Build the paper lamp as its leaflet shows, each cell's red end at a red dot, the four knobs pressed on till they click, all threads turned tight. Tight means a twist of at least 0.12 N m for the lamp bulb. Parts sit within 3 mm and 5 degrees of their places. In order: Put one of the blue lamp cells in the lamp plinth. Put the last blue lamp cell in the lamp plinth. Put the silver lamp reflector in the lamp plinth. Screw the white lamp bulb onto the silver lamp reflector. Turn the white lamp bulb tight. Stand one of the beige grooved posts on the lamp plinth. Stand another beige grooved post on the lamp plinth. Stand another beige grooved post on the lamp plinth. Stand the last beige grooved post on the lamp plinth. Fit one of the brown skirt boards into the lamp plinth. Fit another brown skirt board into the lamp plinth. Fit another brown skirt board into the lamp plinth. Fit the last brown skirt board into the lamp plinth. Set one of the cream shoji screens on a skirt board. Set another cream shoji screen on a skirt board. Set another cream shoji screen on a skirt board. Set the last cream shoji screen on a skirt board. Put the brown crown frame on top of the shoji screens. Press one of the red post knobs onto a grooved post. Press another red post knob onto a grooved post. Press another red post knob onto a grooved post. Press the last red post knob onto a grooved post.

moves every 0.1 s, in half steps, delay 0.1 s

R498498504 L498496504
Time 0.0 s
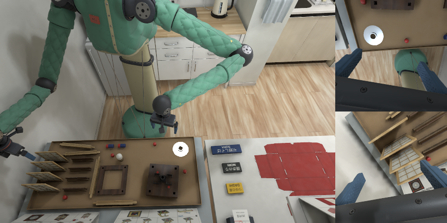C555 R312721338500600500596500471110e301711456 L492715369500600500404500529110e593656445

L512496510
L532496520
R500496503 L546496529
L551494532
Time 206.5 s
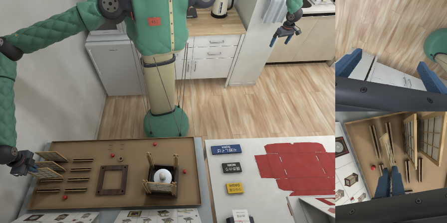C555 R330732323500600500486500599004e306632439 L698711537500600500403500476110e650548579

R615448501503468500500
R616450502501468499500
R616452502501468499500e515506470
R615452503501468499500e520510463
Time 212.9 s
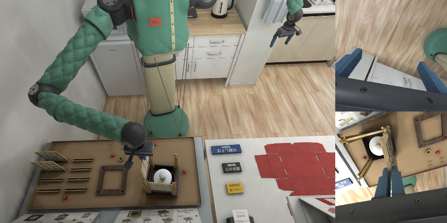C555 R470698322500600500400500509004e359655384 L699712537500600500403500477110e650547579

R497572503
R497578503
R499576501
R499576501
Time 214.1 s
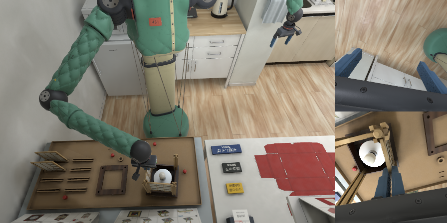C555 R470731322500600500400500509004e361667387 L699712537500600500403500476110e650547579

R499498501
hold
hold
hold
hold
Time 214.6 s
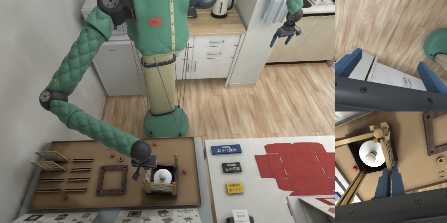C555 R470731322499600500400499509004e362667387 L699712537500600500403500477110e650547579

hold
hold
hold
R499498501500500500513
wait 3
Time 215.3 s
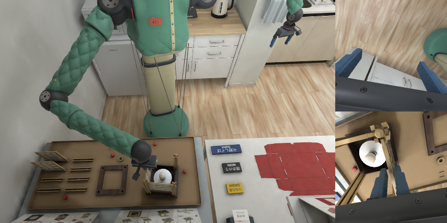C555 R470731322499600500400499509017e362667387 L699712537500600500403500477110e650547579

hold
R496482501
R496462501499500499506
R493450501499502499500
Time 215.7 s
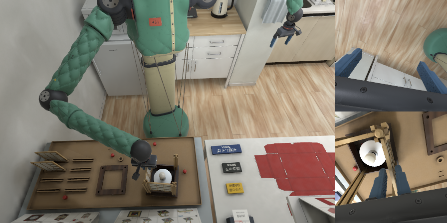C555 R470727322500600500400500509023e361665387 L699712537500600500403500477110e650547579

R490452504
R470462506500508500500
R442474507500516500500
R409488510501524499500
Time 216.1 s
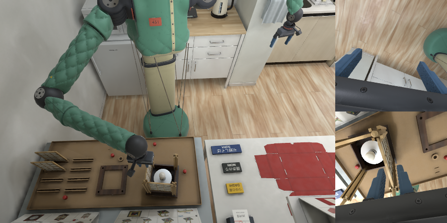C555 R461719323500600500402500518023e355662389 L699712537500600500403500477110e650547579

R386500512501530499500
R376506513500532500500
R373510513500534500500
R373514513500536500500
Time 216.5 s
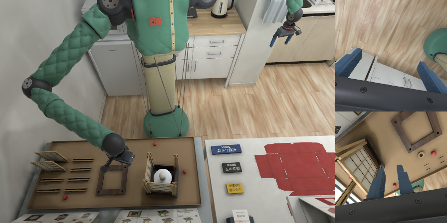C555 R438721326500600500408500538023e337657403 L699711537500600500403500476110e650547579

R376512513500534500500e434470558
R373512513500534500500e435464560
R373512513500534500500e441460557
R373512513500534500500
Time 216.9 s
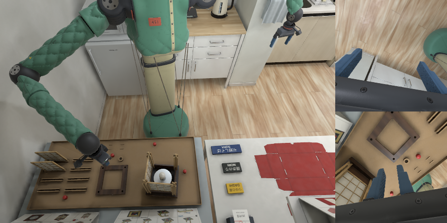C555 R408724329500600500423500563023e322649417 L699712537500600500403500476110e650548579

R369512514500534500500
R373512513500534500500
R373512513500534500500
R373512513500536500500
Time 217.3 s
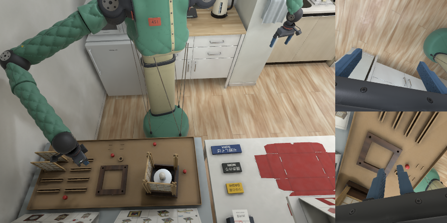C555 R384727332500600500439500579023e312640431 L699711537500600500403500476110e650548579

R376512513500534500500
R378512515500532500500
R373512513500534500500
R373512513500536500500
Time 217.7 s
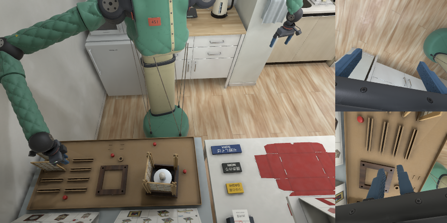C555 R354731335500600500464500593023e305631441 L699711537500600500403500476110e650548579

R373512513500534500500
R375514515500534500500
R378518515500534500500
R393522511499530501500
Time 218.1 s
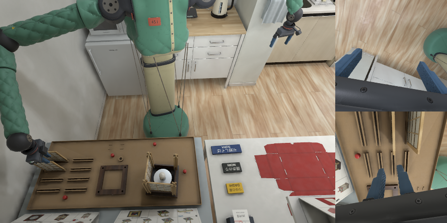C555 R330734338501600500486500599023e302624448 L699711537500600500403500476110e650548579

R415528511500524503500
R447530508501514501500
R476530506500506500500
R494522503
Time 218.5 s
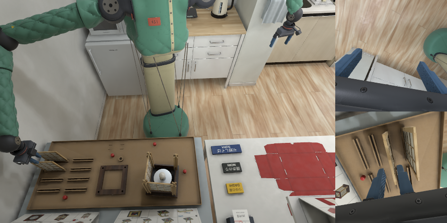C555 R317741339500600500498500600023e302625448 L698711537500600500403500476110e650548579

hold
R501498501
hold
hold
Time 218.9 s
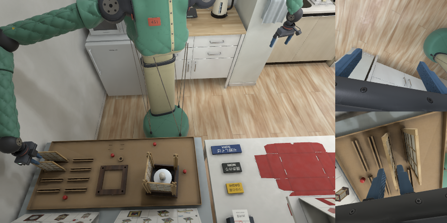C555 R317742339500600500498500600023e302626448 L699711537500600500403500477110e650548579

hold
hold
R504496502
hold
hold
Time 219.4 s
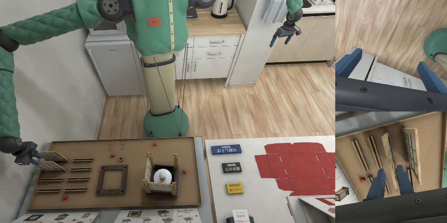C555 R318742339500600500498500600023e302626448 L699711537500600500403500477110e650548579

R501498501
R500508503
R499518501
R499524501
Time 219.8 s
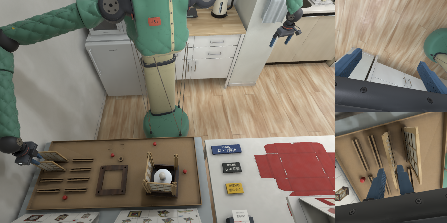C555 R318744339500600500498500600023e302627448 L699711537500600500403500477110e650548579

R499526501
R499526501
R500522503
R500510503
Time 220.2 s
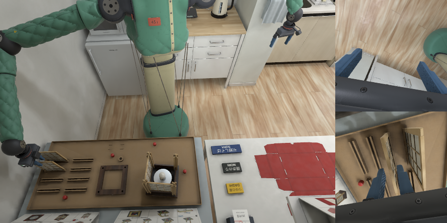C555 R317750339500600500498500600023e303630446 L699711537500600500403500477110e650548579

R501500501
hold
R500496503500500500476
R500496503
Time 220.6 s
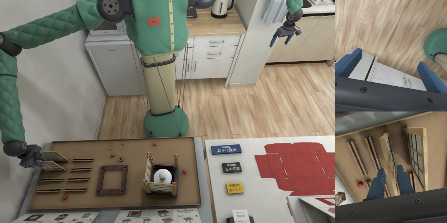C555 R318751339500600500498500600023e303630446 L699711537500600500403500477110e650548579

hold
hold
hold
hold
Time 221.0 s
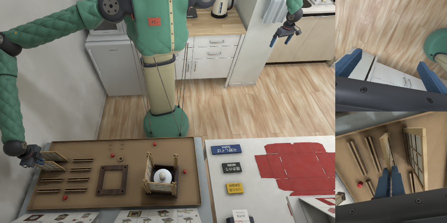C555 R318751339500600500498500600004e303630446 L699711537500600500403500477110e650548579

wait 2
R500476503
R501452501
R501440501
R508442506
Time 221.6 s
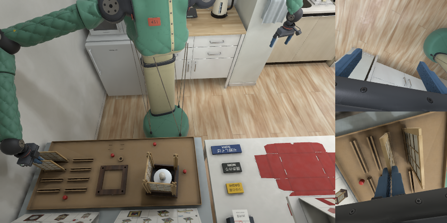C555 R318743339500600500498500600004e302626448 L698711537500600500403500477110e650548579

R528446512
R556450519500502500500
R582450525
R602450531500502497500
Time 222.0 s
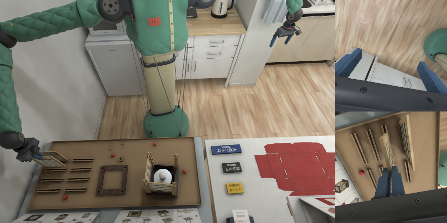C555 R329732342500600500499500600004e300621451 L698711537500600500403500476110e650548579

R608454534500502497500
R610456537
R613458537501502499500
R609458536
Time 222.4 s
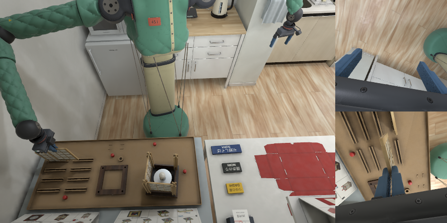C555 R352723349500600500501500600004e300618452 L699711537500600500403500477110e650548579

R612460536500502497500
R612460536
R609460536500502497500
R608460534
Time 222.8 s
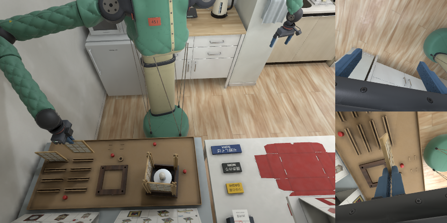C555 R380714357502600499502501600004e301621450 L699711537500600500403500477110e650548579

R612458527501502499500e516532458
R611458520501502499500e522540450
R623454512500502497500
R623456507
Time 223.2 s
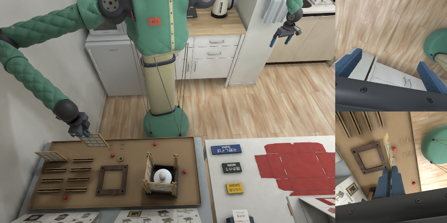C555 R402706360502600499503501600004e305629440 L699711537500600500403500476110e650548579

R614460493501502499500
R614458485
R608460479499502499500
R607460475499502499500e573550408
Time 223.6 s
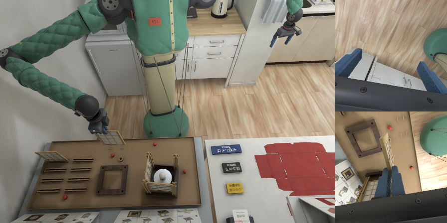C555 R426697356503600499505500600004e317643423 L699712537500600500403500477110e650548579

R607460472500502497500
R606460470500502497500
R607460472
R607458472499502499500
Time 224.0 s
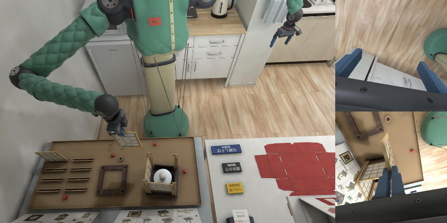C555 R451689349504600500506500600004e335652403 L699712537500600500403500477110e650548579

R606460470
R605460472499502499500
R603464473
R597472476499502499500e599506436
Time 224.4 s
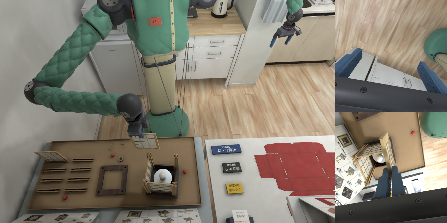C555 R477680342505600499508500600004e357656386 L699712537500600500403500476110e650548579

R574486480
R554500485500502497500
R527514494
R507522499
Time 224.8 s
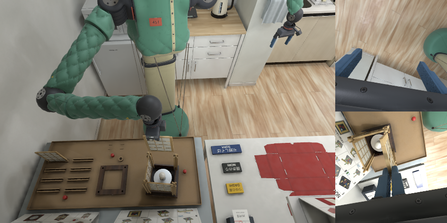C555 R488682338505600500509500600004e368657379 L699712537500600500403500477110e650547579

R496516501
hold
hold
hold
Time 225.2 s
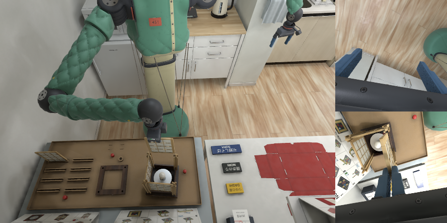C555 R488683338506600499509500600004e368658380 L699711537500600500403500476110e650547579

hold
hold
R494498503
R491498502
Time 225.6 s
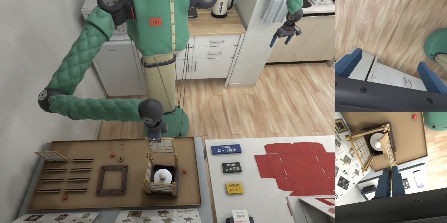C555 R488683338506600499509500600004e368658380 L699712537500600500403500476110e650547579

hold
hold
hold
hold
hold
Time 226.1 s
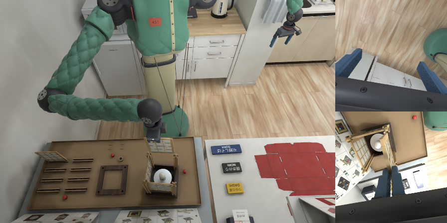C555 R487683338506600499509500600004e368658380 L699712537500600500403500477110e650547579

R497502503
R496504501
R496506501
R496506501
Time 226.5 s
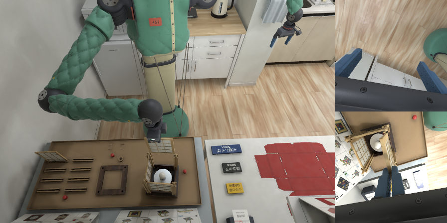C555 R487685338506600499509500600004e368659380 L699712537500600500403500476110e650547579

R497508503
R499508501
R499508501
R497506503
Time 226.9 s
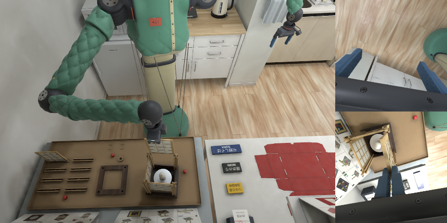C555 R487687338506600499509500600004e368660381 L699712537500600500403500477110e650547579

R497506503
R497508503
R497508503
R496508501
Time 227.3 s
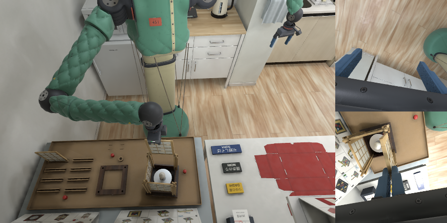C555 R487689339506600499509500600004e368661381 L699712537500600500403500476110e650547579

R496508501
R496506501
R494504503
R494502503501500501500
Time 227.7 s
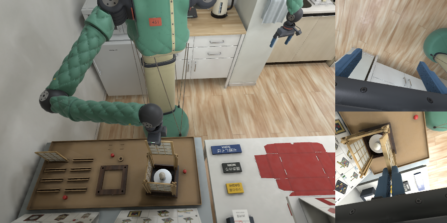C555 R487691339506600499509500600004e367661382 L699712537500600500403500477110e650547579

R499504501500500503500
R503504500500500506500
R504504502500500506500
R506504500501500504500
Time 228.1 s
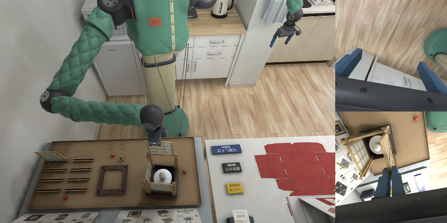C555 R488692338503600500509500600004e369661380 L699712537500600500403500476110e650547579

R504504502501500504500
R501500501500500503500
R500498503
hold
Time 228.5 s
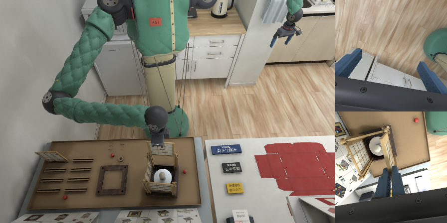C555 R489693338500600500509500600004e371662379 L699712537500600500403500477110e650547579

R497498503
hold
R496516501
R497540503
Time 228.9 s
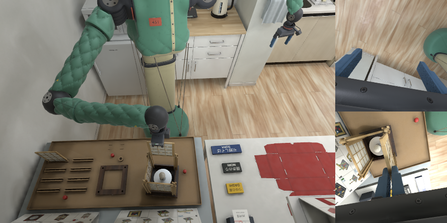C555 R489695338500600500509500600004e371662380 L699712537500600500403500476110e650547579

R497562503
R497572500
R496576501
R497578503e507526510
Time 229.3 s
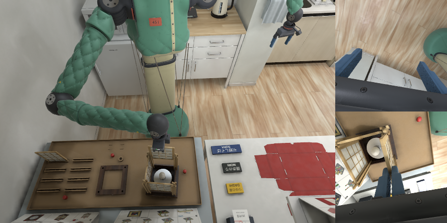C555 R489710338500600501509499600004e371668383 L699712537500600500403500476110e650547579

R497576503
R499574501
R499562501
R496544501
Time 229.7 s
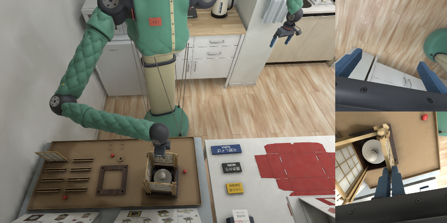C555 R489726338500600500509500600004e371674385 L699712537500600500403500476110e650547579

R496528501
R497522503
R497512503
hold
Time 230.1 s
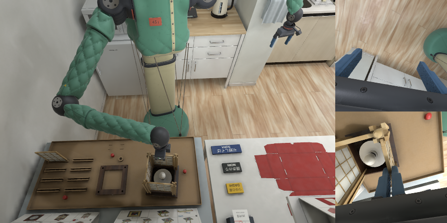C555 R489731338500600500509500600004e371676387 L699711537500600500403500476110e650547579

hold
hold
R497498500
hold
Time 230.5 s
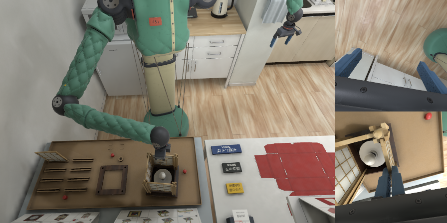C555 R489731338500600500509500600004e371676386 L699712537500600500403500476110e650547579

hold
hold
hold
R497496503
hold
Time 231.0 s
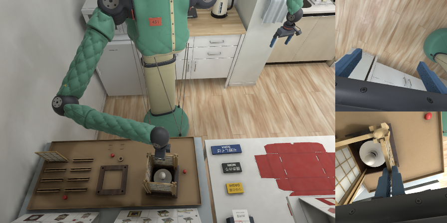C555 R489731338500600500509500600004e371676386 L699712537500600500403500477110e650547579

hold
hold
R499498501500500500513
hold
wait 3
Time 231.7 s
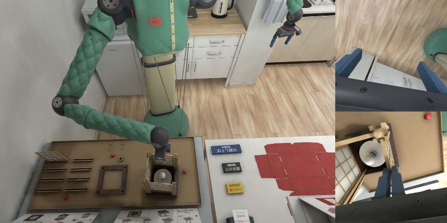C555 R489731338500600500509500600004e372676386 L699712537500600500403500476110e650547579

hold
hold
hold
R496490501
R497472503
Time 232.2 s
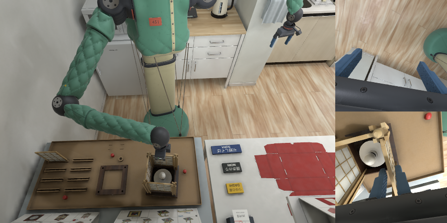C555 R489730338500600500509500600017e371676386 L699712537500600500403500477110e650547579

R497456503499500499506
R493450504
R480454505
R456466505
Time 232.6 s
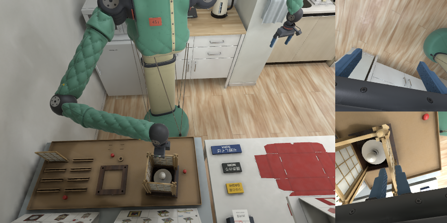C555 R488722339500600500509500600024e369672386 L699712537500600500403500477110e650547579

R428478507500498500500
R399490509
R382496511500498500500
R378502512
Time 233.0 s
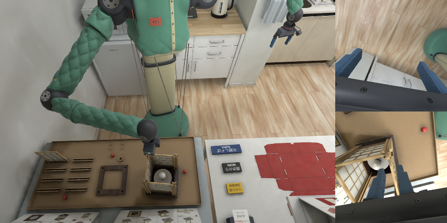C555 R468719341500600499508501600023e352667394 L699711537500600500403500477110e650547579

R376504510501498501500
R381504509e419458553
R381504509500498500500
R376504510
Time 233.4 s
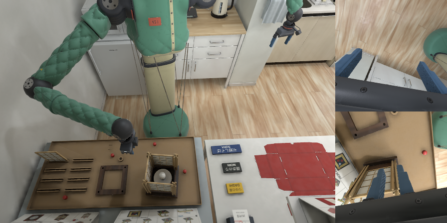C555 R445720342500600500507500600023e333658408 L699711537500600500403500476110e650548579

R375506512500498500500
R375504512
R375504512500498500500
R376506510
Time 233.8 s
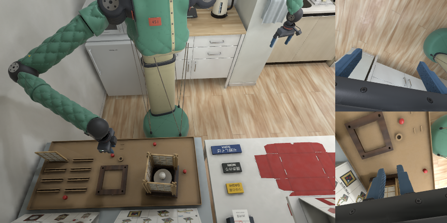C555 R418721345500600500505500600023e317646424 L699711537500600500403500476110e650548579

R378506512500498500500
R378504509500498500500
R375504509501498501500
R379504511500498500500
